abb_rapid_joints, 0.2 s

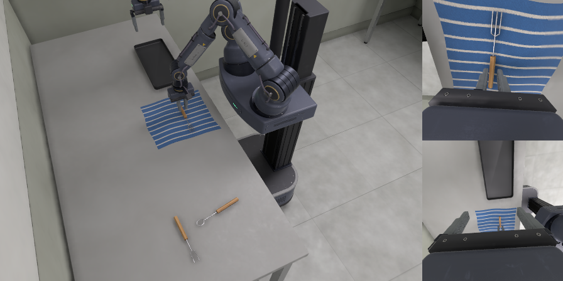R joints 39 10 35 92 -26 79 -90, 416 -350 330, 0 0 -100, -100 0 0, 110. L joints -65 69 -37 99 34 37 104, 382 -76 51, 0 0 -100, 100 0 0, 20. Torso joints 580. Base. Camera 666 987 1195, -23 -57 -79, -92 39 -2
T_ROB_R: MoveAbsJ [39.0,10.1,35.0,91.6,-26.1,79.3,-89.7], vmax, fine, tool0;
T_ROB_R: g_MoveTo 110.0;
T_ROB_L: MoveAbsJ [-64.8,69.3,-36.6,98.7,34.1,37.5,104.3], vmax, fine, tool0;
T_ROB_L: g_MoveTo 19.7;
Set_torso [580.2];
Set_base [0.0,0.0,0.0];

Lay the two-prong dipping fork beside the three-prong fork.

T_ROB_R: MoveAbsJ [38.9,10.2,35.1,91.5,-26.2,79.3,-89.7], vmax, fine, tool0;
T_ROB_L: MoveAbsJ [-62.3,65.4,-38.7,100.9,32.1,38.3,101.2], vmax, fine, tool0;
T_ROB_L: g_MoveTo 23.7;
Set_base [-0.1,0.0,0.0];
